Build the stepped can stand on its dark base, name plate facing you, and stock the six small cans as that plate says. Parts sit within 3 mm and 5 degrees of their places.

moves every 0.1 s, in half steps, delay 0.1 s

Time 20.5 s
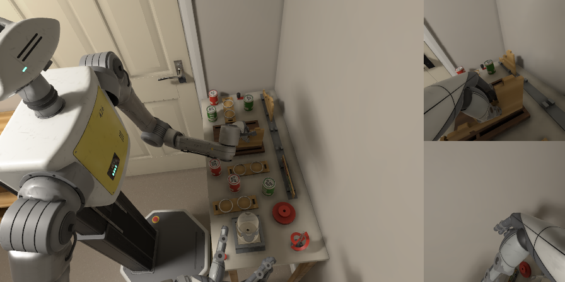C553 R501659289554499584578538450103t509490633i525612635m507613635r489613631e385698238 L513749433531595502503502400003t517458635i526438636m507438634r489428631e413717426

L492522498e490500510
L496518500e501496519
L499514502e505496521
L501510503e506496517
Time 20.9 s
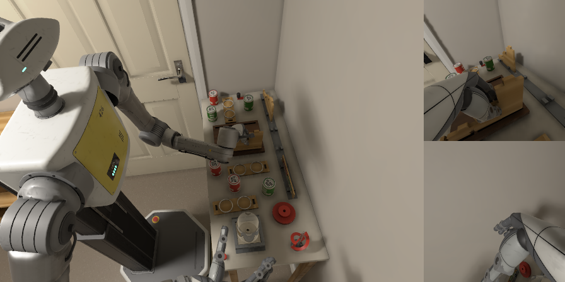C553 R501659289554499584578538450103t509490633i525612635m507613635r489613631e385698238 L512754432533594500503499400003t517458635i526438636m507438634r489428631e412716427

L499508502e505498512
L499504502499500497500
L499502502500500496500
L499502502500500496500
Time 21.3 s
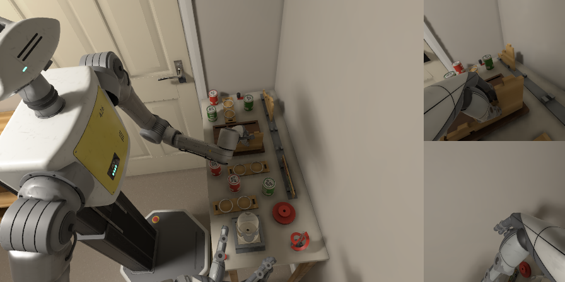C553 R501659289554499584578538450103t509490633i525612635m507613635r489613631e385698238 L513756432534594500503499400003t517458635i526438636m507438634r489428631e412716430

hold
L497502501499500497500
L495504502
L495506502501500498500
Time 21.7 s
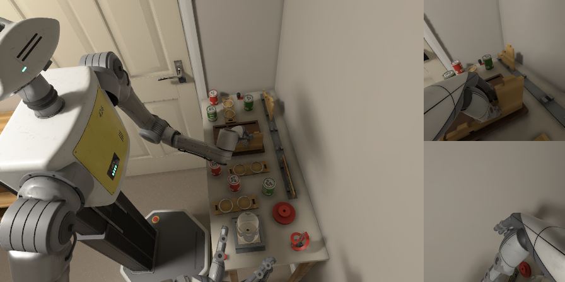C553 R501659289554499584578538450103t509490633i525612635m507613635r489613631e385698238 L513757432536593500503499400003t517458635i526438636m507438634r489428631e411716430

L495506502
L497506501
L499504502
hold
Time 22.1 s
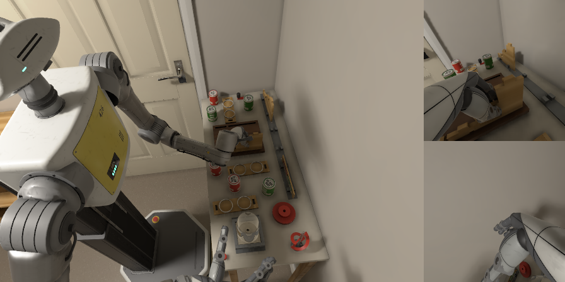C553 R501659289554499584578538450103t509490633i525612635m507613635r489613631e385698238 L512758433537593501503500400003t517458635i526438636m507438634r489428631e410716430

hold
Lt500498499i499505499m499504499
L499498502t500499500i500501500m500501500
Lt500500499i500499500m500499500r500499500
L497498501t500499500i500498500
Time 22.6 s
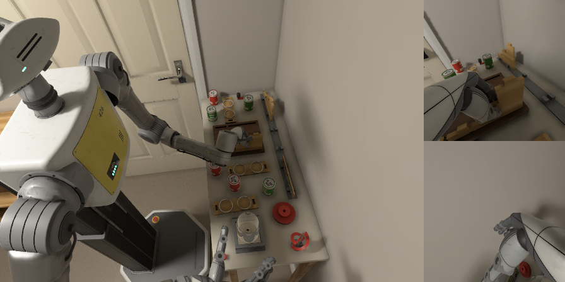C553 R501659289554499584578538450103t509490633i525612635m507613635r489613631e385698238 L512758433537593501503500400006t517460635i526438636m507438634r489428631e410716430

Lt500500499i500498500m500499500r500498500
L499496502m500499500r500498500
L499490502t499504500i500496500m500495500r500495500
L499482502t498510499i499493499m500490500r500492500
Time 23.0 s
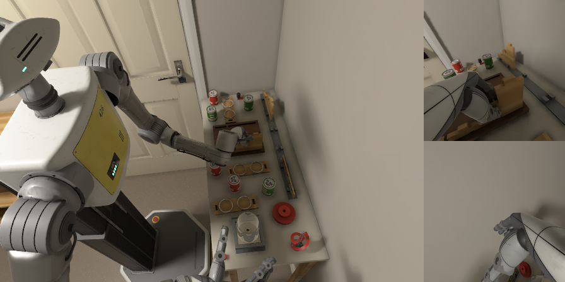C553 R501659289554499584578538450103t509490633i525612635m507613635r489613631e385698238 L512758433537593500503499400008t517460634i526435636m507436634r489426631e410716430

L497474501t499509500i499494500
L497466501m499495501r500497500
L497460501m499500501r500501500
L500452504500502500500m500502501r500502500e511498509
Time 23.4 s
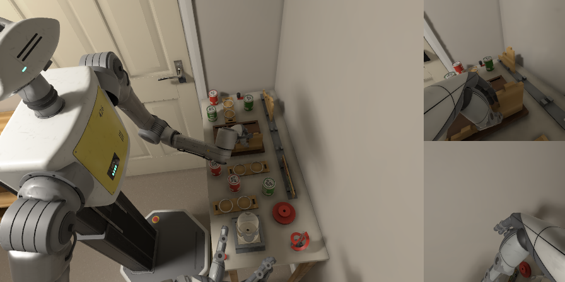C553 R501659289554499584578538450103t509490633i525612635m507613635r489613631e385698238 L512753432537593500502499400025t515469634i525429636m507427635r489419631e411716430

L506438517501510503500m500502500r500503500e519492529
L517428532500520504500r500503500e523488545
L523436545501528507500r500503500e523482558
L526454553500534509500r500503500
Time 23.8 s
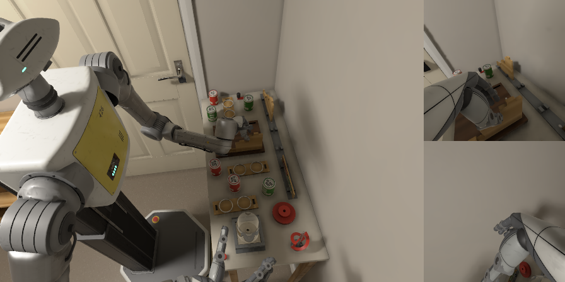C553 R501659289554499584578538450103t509490633i525612635m507613635r489613631e385698238 L514740435535594498495500400025t515470634i525429636m507429635r489422631e414715435

L528468557501538510500
L529474555502538508500r500502500
L529480555502536508500r500503500
L527484554502536508500r500503500e510464572
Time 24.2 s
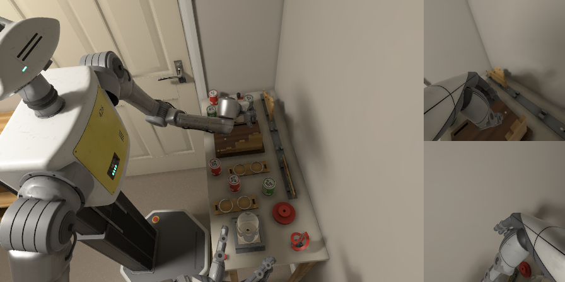C553 R501659290554499584578538450103t509490633i525612635m507613635r489613631e385698238 L520733446527596491469499405025t515470634i525429636m507429635r489425631e417710449

L527486554503538506500e508460573
L527488554503538506500e508460568
L527490554503536506500e511458563
L529492555506536506500
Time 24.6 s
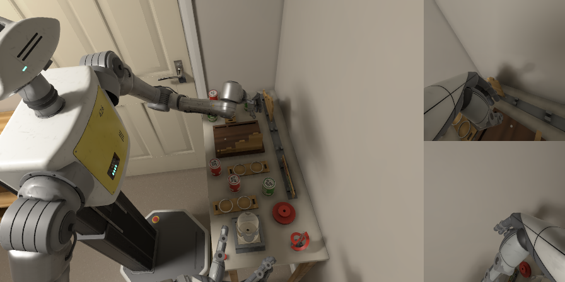C553 R501659290554499584578538450103t509490633i525612635m507613635r489613631e385698238 L526731457518598487445498417025t515470634i525429636m506429635r489428631e419702464

L528494552506536506500
L528496552506536506500
L528496552507538504500
L528498552507538504500
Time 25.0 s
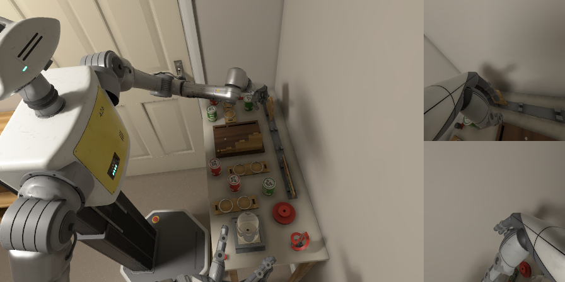C553 R501659290554499584578538450103t509490633i525612635m507613635r489613631e385698237 L533729470508599487422498437025t515470634i525429636m506429635r489428631e423690478

L526502553507536504500
L527502551507536504500
L527506551508536502500
L527510551508536502500
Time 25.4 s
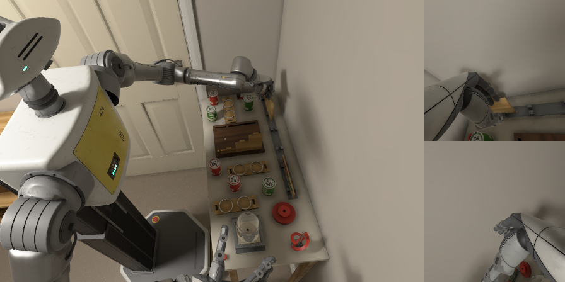C553 R501659290554499584578538450103t509490633i525612635m507613635r489613631e385698237 L538730480502600491410498457025t515470634i525429636m506429635r489428631e426683484

L528518549510538503500
L528526549509536500500
L521546544509530500500
L516562534507524499500
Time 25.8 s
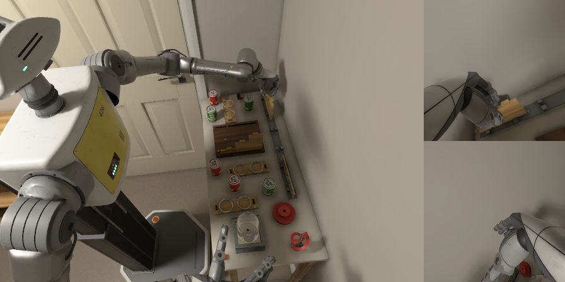C553 R501659290554499584578538450103t509490633i525612635m507613635r489613631e385698238 L545734491498600497401498483025t515470634i525429636m506429635r489428631e432674488

L508560518504514500500
L502548505
L498536499
L496526498
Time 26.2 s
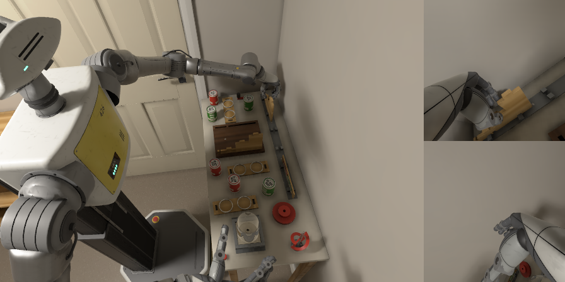C553 R501659290554499584578538450103t509490633i525612635m507613635r489613631e385698238 L547746496498600500400498495025t515470634i525429636m506429635r489428631e438675485

L496516498
L496510498
hold
hold
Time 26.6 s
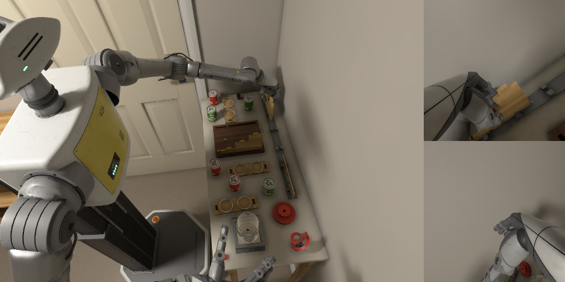C553 R501659290554499584578538450103t509490633i525612635m507613635r489613631e385698238 L547750496498600500400498494025t515470634i525429636m506429635r489428631e439677483

hold
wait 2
L497496496
hold
hold
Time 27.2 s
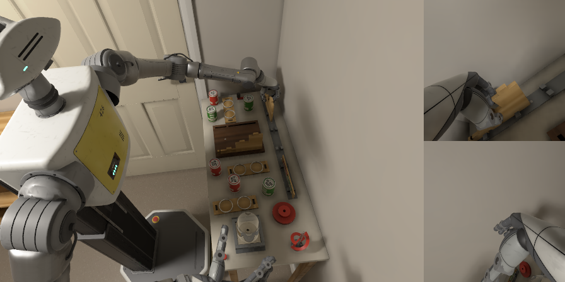C553 R501659290554499584578538450103t509490633i525612635m507613635r489613631e385698238 L547750495498600500400498494025t515470634i525429636m506429635r489428631e438677483

hold
L501508498498502499500
L501520498
L501528498
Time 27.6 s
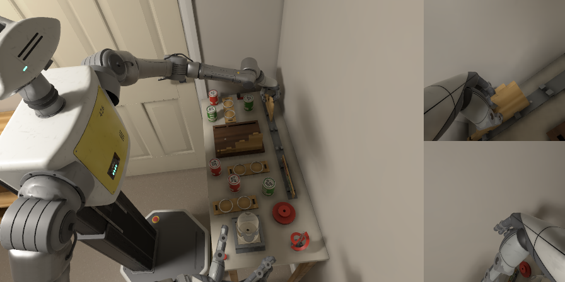C553 R501659290554499584578538450103t509490633i525612635m507613635r489613631e385698238 L547752495498600499400498495025t515470634i525429636m506429635r489428631e439677483

L498528499
L498520499
L496512498
L498502499501500498500
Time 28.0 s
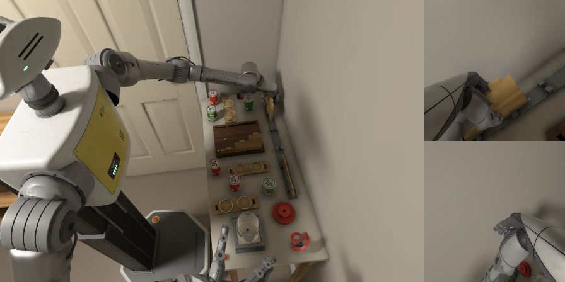C553 R501659290554499584578538450103t509490633i525612635m507613635r489613631e385698238 L547757495498600499400498495025t515470634i525429636m506429635r489428631e441679480

L498498499
hold
hold
Lt502488500i501506500m500507500
hold
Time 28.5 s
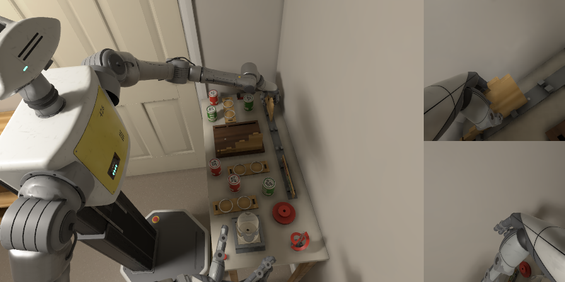C553 R501659290554499584578538450103t509490633i525612635m507613635r489613631e385698238 L547758495499600500400499495025t515470634i525429636m506429635r489428631e441680480

Lt502486499i500507500m500508499
Li499508498m500509497
Lt501493498i498509497m500509496
Lt502489496i498511496m499510495
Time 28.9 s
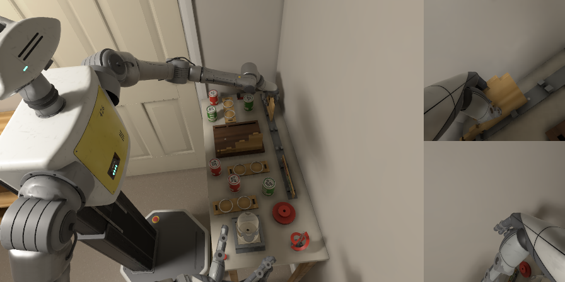C553 R501659290554499584578538450103t509490633i525612635m507613635r489613631e385698238 L547758495499600500400499495006t517458635i526436636m507437635r489428631e441680480

Lt503487495m499510495
Lt503484495i498510497
Lt504480493i498510496
Lt504479493m500508496
